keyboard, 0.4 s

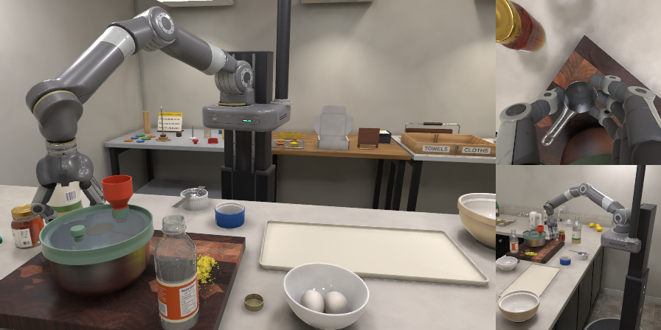R -417 353 738, -6 99 12, 91 1 41, 52, tips 0 -35 175, 30 26 177, 0 40 178, -30 29 177. Base. Camera 445, 0 28 96, 100 0 0

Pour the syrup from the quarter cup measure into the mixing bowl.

> d5 r66 s5 e11 x15
